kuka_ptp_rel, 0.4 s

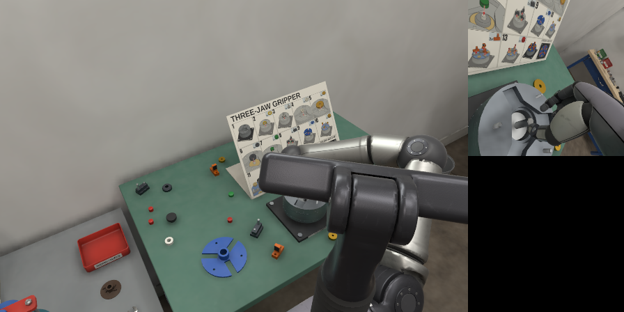R joints 143 51 27 110 -100 -83 120, 476 -322 975, -1 -2 -100, 28 -96 1, 14, tips 13 20 104, 13 58 105, 6 35 61, -8 34 55. Torso joints 752. Base. Camera -79 202 1721, 69 -35 -64, -49 -87 -5

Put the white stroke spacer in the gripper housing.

PTP_REL {A1 0.83, A2 0.21, A3 0.02, A4 -0.18, A5 0.56, A6 -0.17, A7 -0.72}
GRIP(14.1)
SET_middle({middle_x 0.1, middle_y 0.2, middle_z 1.1})
